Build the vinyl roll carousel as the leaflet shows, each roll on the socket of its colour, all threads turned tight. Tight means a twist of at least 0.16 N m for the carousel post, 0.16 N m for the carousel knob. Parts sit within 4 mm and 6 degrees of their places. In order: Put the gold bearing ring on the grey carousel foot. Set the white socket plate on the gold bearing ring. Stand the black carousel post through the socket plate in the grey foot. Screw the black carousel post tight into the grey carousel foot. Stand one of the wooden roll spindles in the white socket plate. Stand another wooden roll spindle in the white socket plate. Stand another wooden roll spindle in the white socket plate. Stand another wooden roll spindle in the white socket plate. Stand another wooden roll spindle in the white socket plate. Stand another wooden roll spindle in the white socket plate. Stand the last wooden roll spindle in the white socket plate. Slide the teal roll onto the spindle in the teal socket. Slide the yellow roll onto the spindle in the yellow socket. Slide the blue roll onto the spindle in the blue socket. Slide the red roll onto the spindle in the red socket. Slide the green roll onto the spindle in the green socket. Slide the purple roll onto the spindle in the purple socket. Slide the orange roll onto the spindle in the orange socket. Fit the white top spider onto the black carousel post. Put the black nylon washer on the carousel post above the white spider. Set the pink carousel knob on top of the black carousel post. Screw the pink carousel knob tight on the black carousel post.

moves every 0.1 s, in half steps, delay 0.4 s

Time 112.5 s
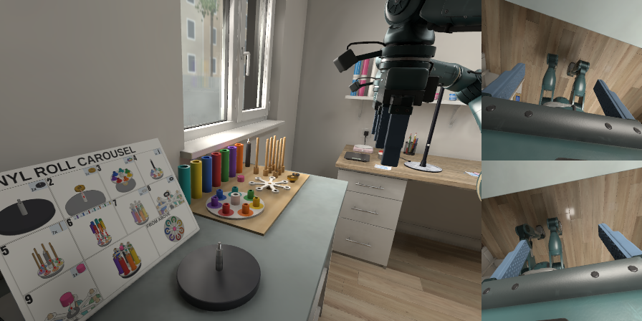C517 R604536436500600500541500591110e676497444 L559528348500600500540500592110e585489280

hold
R500496500 L500496500
R500488500e500488500 L500488500e500488500
R500476500e500474500 L500476500e500474500
R500464500e500462500 L500464500e500462500
R500454500e499458498 L500454500e501458502
R500448500e498456496 L500448500e501458502
R500452500e499458498 L500452500e501458502
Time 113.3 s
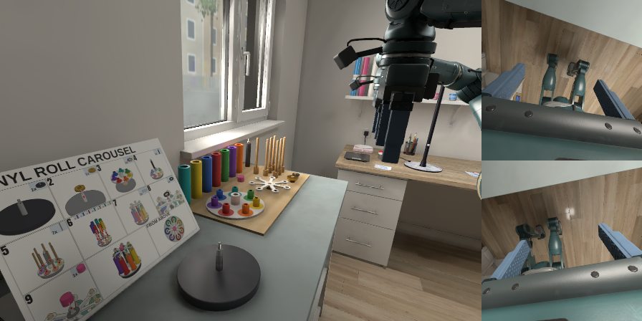C517 R604533436500600500541500591110e676495444 L559525348500600500540500592110e585487280

R500458500e500458500 L500458500e500458500
R500460500e500458500 L500460500e500458500
R500460500e500458500 L500458500e500460500
R500462500e500460500 L500462500e500460500
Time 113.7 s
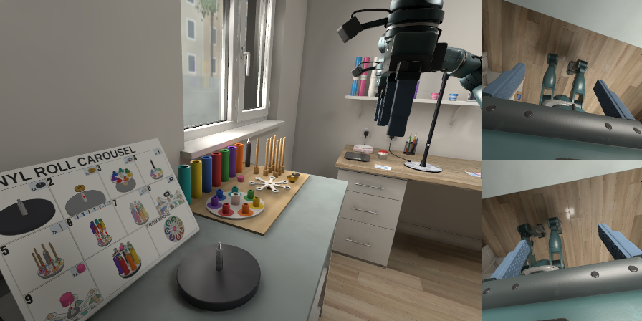C517 R604524436500600500541500591110e676488444 L559516348500600500540500592110e585480281

R500460500e500460500 L500462500e500460500
R500458500e500460500 L500460500e500460500
R500458500e500460500 L500458500e500460500
R500462500e501460502 L500460500e500460500
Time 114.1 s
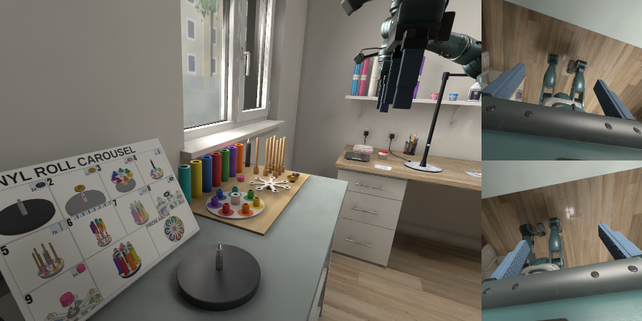C517 R604514436500600500541500591110e676477444 L559506348500600500540500592110e586469281

R500462500e501460502 L500460500e500460500
R500462500e501460502 L500462500e499460498
R500460500e500460500 L500462500e499460498
R500460500e500460500 L500462500e500460500
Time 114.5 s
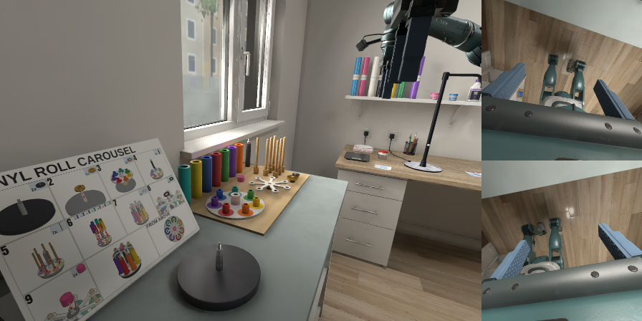C517 R604506436500600500541500591110e676470444 L559498348500600500540500592110e586462281

R500468500e501462502 L500468500e499460498
R500480500e502470504 L500478500e498468496
hold
hold
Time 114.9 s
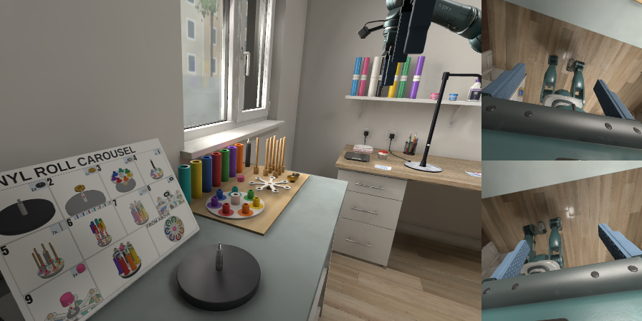C517 R604497436500600500541500591110e676461444 L559489348500600500540500592110e585454281

hold
hold
hold
B500499503
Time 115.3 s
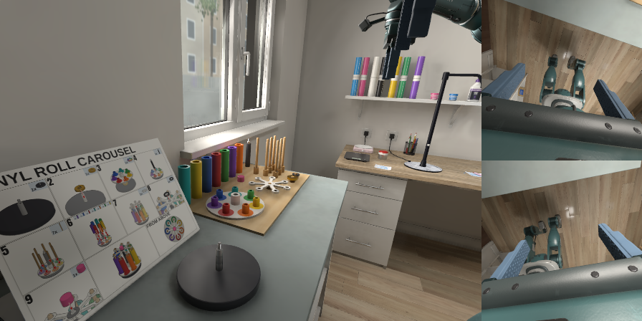C517 R604494436500600500541500591110e676455444 L559486348500600500540500592110e585447280

B500496512
B500492524
B499487536
B499483547
B499480556
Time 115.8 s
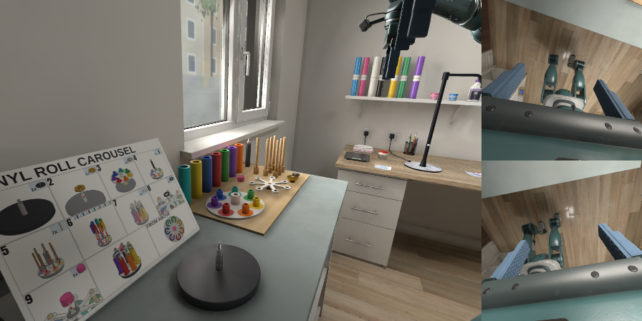C517 R604494436500600500540500592110e676455444 L559486348500600500540500592110e585448280

B500477564
B500475570
B500474575
B500473578
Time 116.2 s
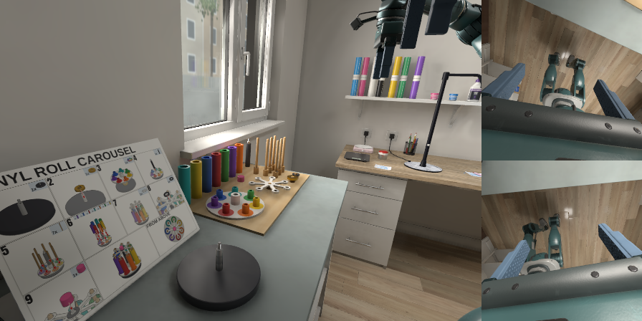C517 R596494434500600500531499595110e667455450 L560486342500600500530500595110e593448277

B500473578
B500473577
B500474573
B500476568
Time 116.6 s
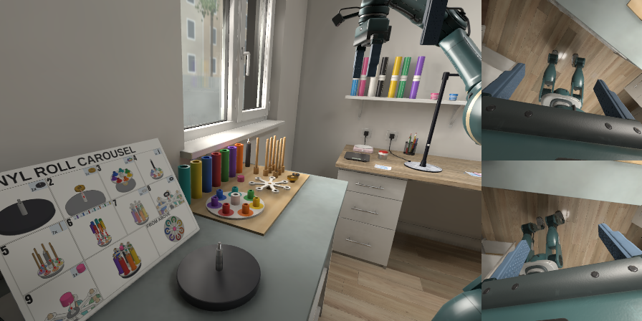C517 R581494428500600500511499599110e647455458 L565486331500600500510500599110e610448274

B500479561
L500500500 B500482553
B500485543
B500489531
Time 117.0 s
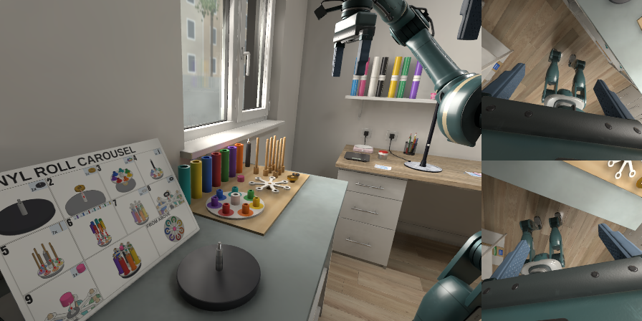C517 R566494418500600501488499599110e623455462 L572486319500600500487500599110e630448274

B500493520
hold
B504495501
B511489499
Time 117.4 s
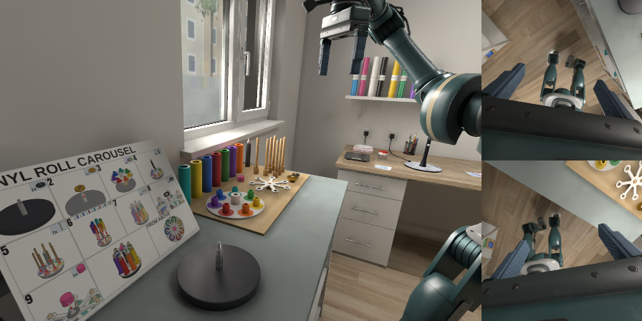C517 R556494408500600501471499596110e604455461 L579486312500600500470500595110e645448278

B519480500
B526474500
B530470500
B531469500
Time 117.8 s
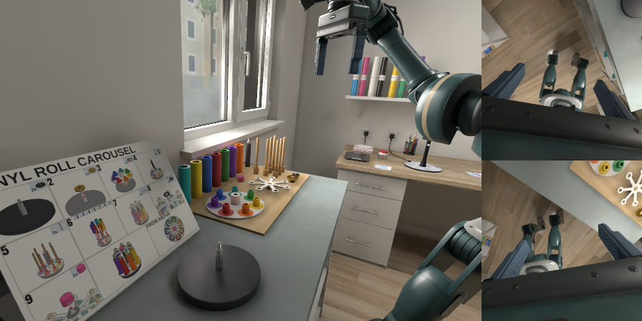C517 R554493407500600501468499595110e600455462 L580486311500600500468499595110e643448279

B529470500
B525474500
B519480500
B512488500
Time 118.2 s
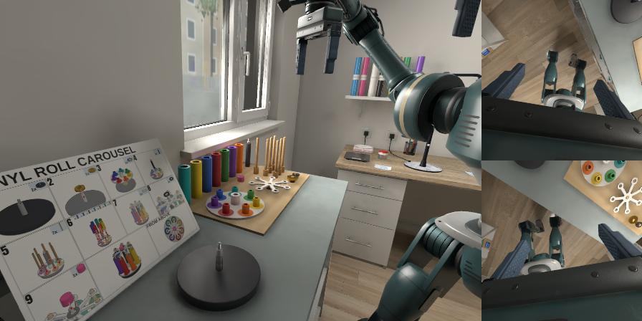C517 R539494414500600501469499595110e585455470 L565486319500600500468500595110e628448287

hold
hold
hold
hold
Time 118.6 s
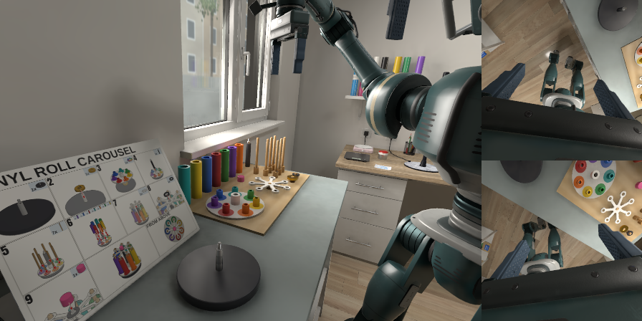C517 R527494421500600500469500595110e575455475 L553486326500600500468500595110e618448292

hold
hold
hold
hold
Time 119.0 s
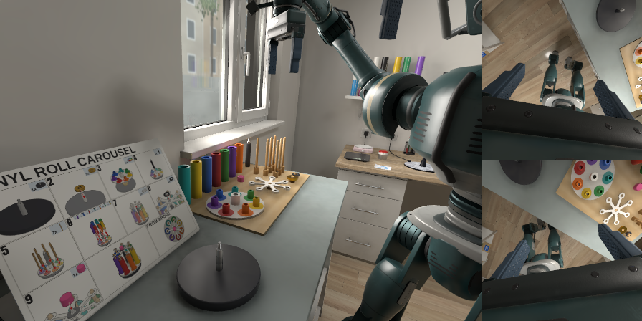C517 R526494421500600500469499595110e574455475 L552486326500600500468500595110e617448293

E488505
E462515
E429528
E403538
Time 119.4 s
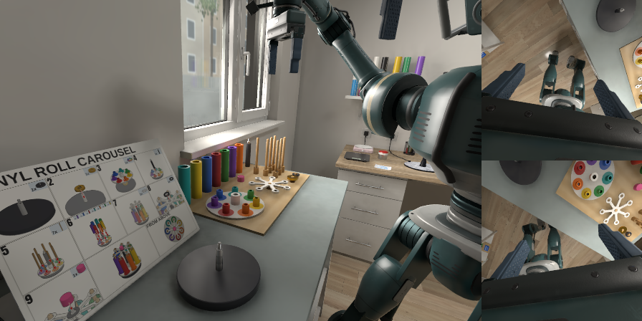C517 R526494421500600500469500595110e574455475 L552486326500600500468500595110e617448293

E393542
E403538
E432527
hold
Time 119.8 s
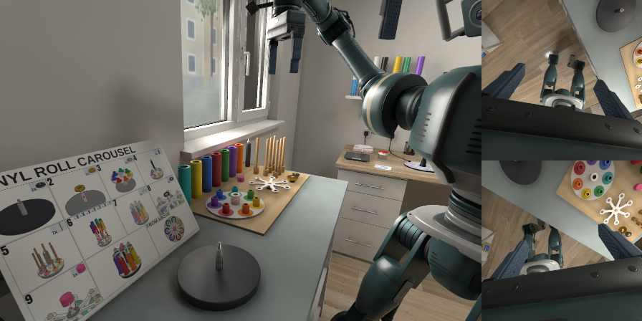C517 R526494421500600500469500595110e574455475 L552486326500600500468500595110e617448293

hold
hold
hold
hold
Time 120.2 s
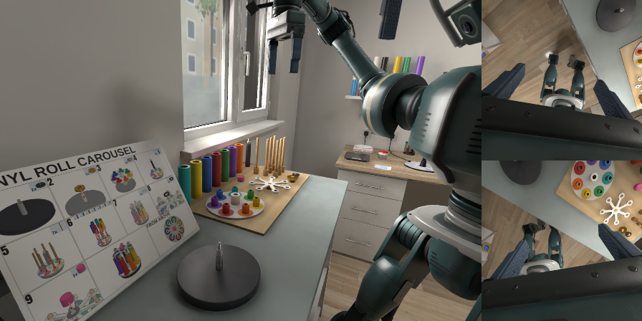C517 R526494421500600500469500595110e574455475 L552486326500600500468500595110e617448293

hold
R497514514500506500500
R494528530500514500500
R491546550500524500500
R490558567500532500500
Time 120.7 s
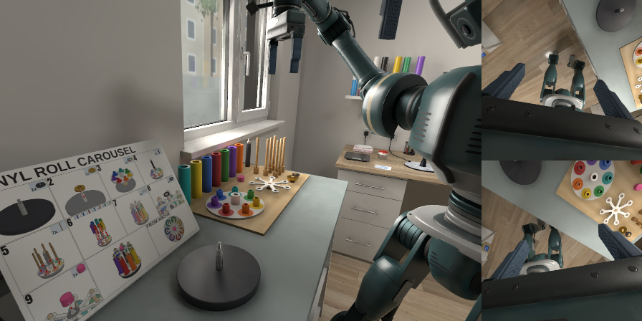C517 R526494421500600500469500595110e574455475 L552486326500600500468500595110e617448293

R492568577500536500500
R496572582500536500460
R500574583500538500460
R505576585500540500460
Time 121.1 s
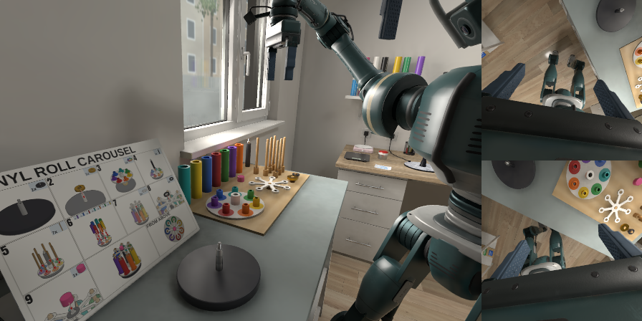C517 R525500427500600501478499598110e575459480 L552486326500600500468500595110e617448293

R509574584500538500467
R512572581502536499500
R511554560502528499500
R508534540502520499500
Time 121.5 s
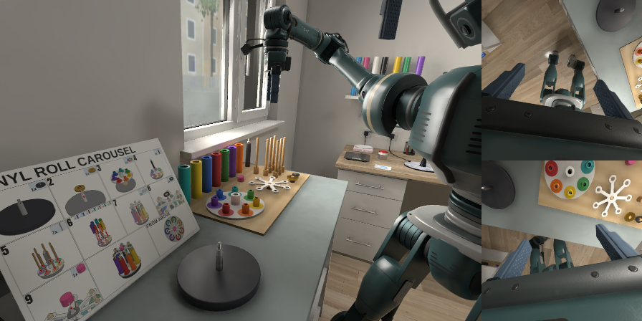C517 R524515444500600500506500600098e578471494 L552486326500600500468500595110e617448293

R507524531502514499500
R508524529502512499500e509550514
R508526527500512500500e522512509
R508532535500516500500e547462506
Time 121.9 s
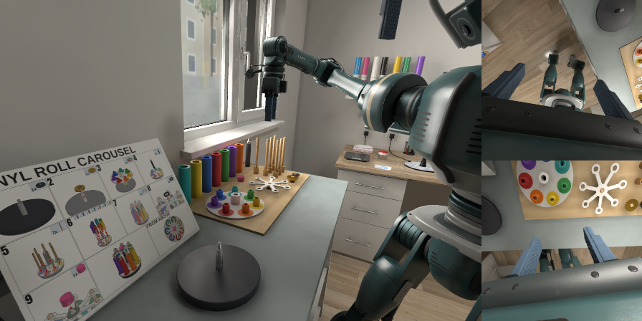C517 R526531461500600499532500595065e583494506 L552486326500600500468500595110e617448293

R517550553502526499500e575422501
R527568573500536500500e581422494
R531574580500538500500
R533574580500538500500
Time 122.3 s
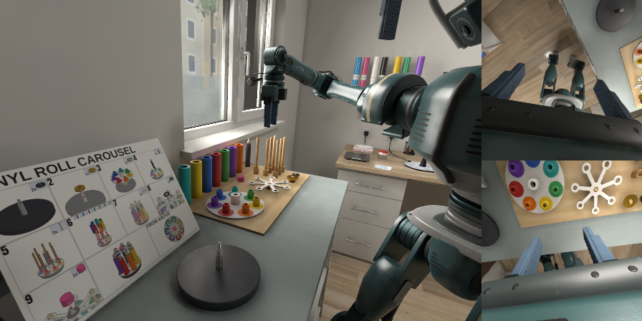C517 R527535466500600500540500592065e585500508 L552486326500600500468500595110e617448293

R534574577500538500500
R537574574501540502500
R544576574502540499500
R547576570502538499500
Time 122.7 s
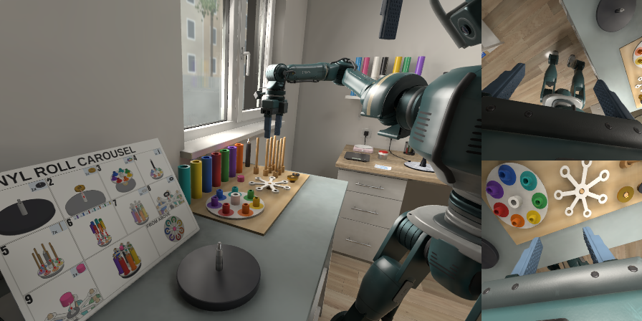C517 R533551481500600500563500578065e603484508 L552486326500600500468500595110e617448293

R548574568500538500500
R552574566500538500500
R555574563502538499500
R555572559502538499500
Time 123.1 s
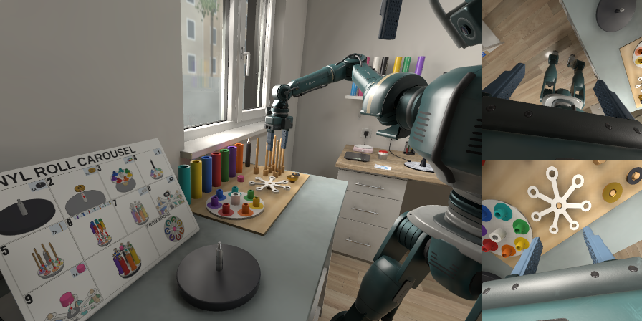C517 R540565495500600500580500559065e609482507 L552486326500600500468500595110e617448293

R553568553501534502500
R547558542501530502500
R536542529500522500500
R524526519502514499500
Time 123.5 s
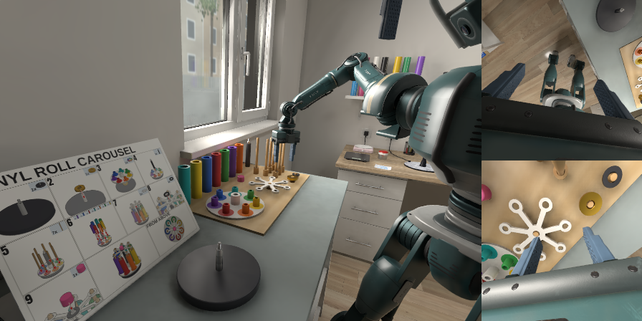C517 R552583511500600500595500531065e611482507 L552486326500600500468500595110e617448293

R512512509
hold
hold
R502514493499500498500
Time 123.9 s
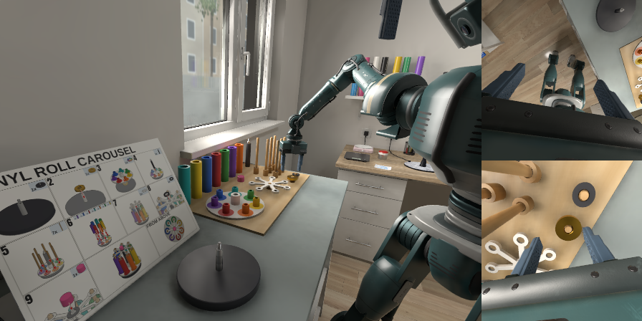C517 R561594518500600499599500513065e611483507 L552486326500600500468500595110e617448293

R505528490
R505534490
R502530495
R501518497
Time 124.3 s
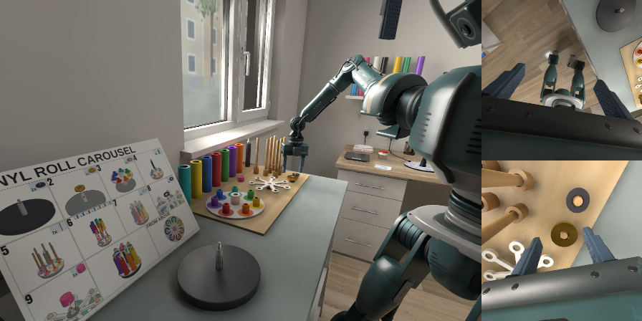C517 R562595519500600500599500510065e611483507 L552486326500600500468500595110e617448293

hold
R500500500
R500500500498500501470
hold
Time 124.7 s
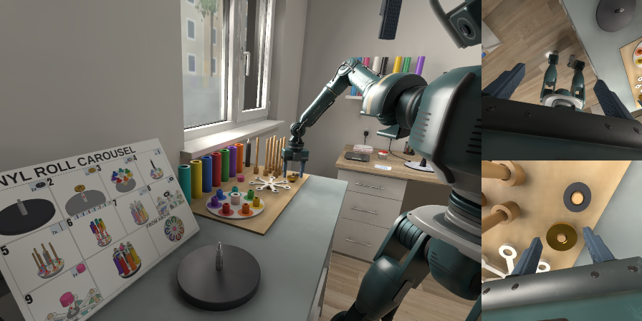C517 R563602518500600500599500510065e607486508 L552486326500600500468500595110e617448293

hold
hold
hold
hold
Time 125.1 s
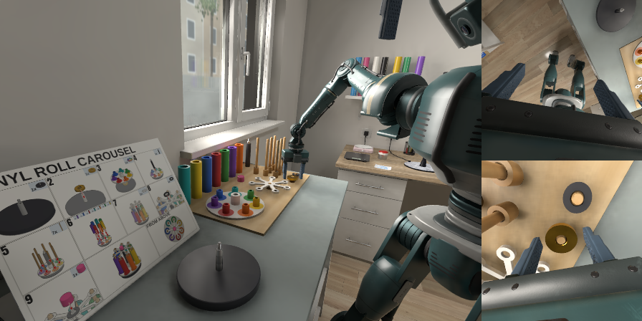C517 R563602518500600500599500510063e607487509 L552486326500600500468500595110e617448293

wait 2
R500492500
R500484500
R500474500
R495468498500498500500
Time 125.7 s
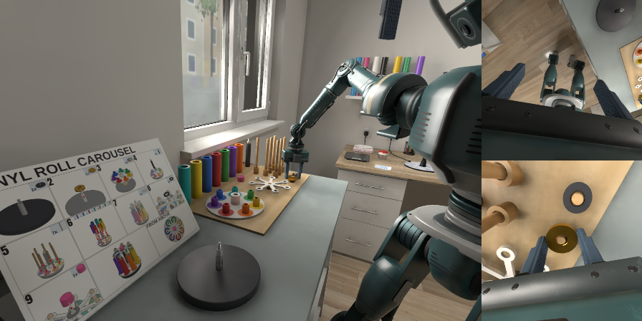C517 R563603518500600499599500510047e607487509 L552486326500600500468500595110e617448293

R478462487500492500500
R458458473500486500500
R435462455500480500500e486506503
R419472442499476498500e471522508
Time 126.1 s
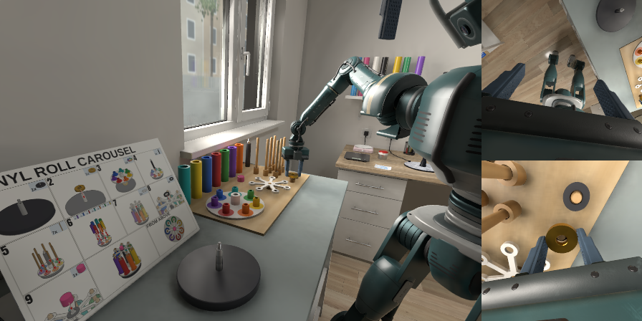C517 R563598517500600499599500511047e609484508 L552486326500600500468500595110e617448293

R413480431500474500500e459532511
R416486426500472500500
R420488420498470501500
R425490416498472501500
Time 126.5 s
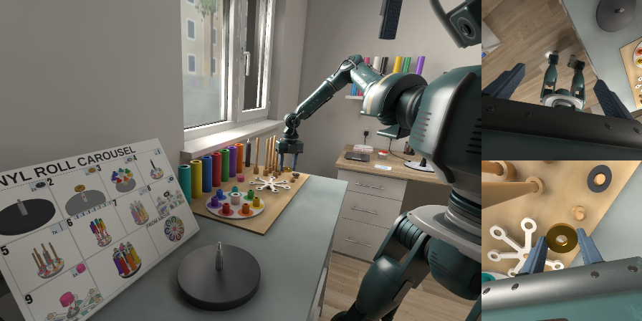C517 R552590511500600500598500522047e609483507 L552486326500600500468500595110e617447293

R426492414500472500500
R430494413500472500500
R434496411498470501500
R436496411498470501500
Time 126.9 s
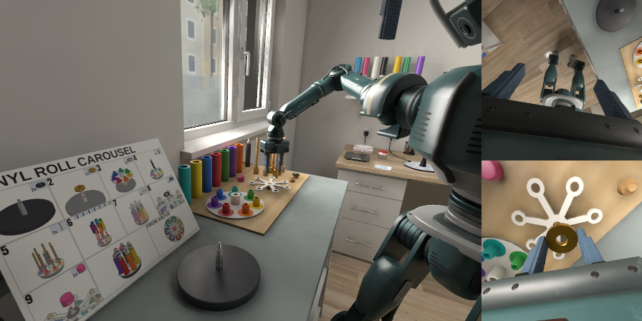C517 R533587492501600499590500544047e596494510 L552486326500600500468500595110e617447293

R439496407500472500500
R439496403500472500500
R443494401501472502500
R446494403501472502500
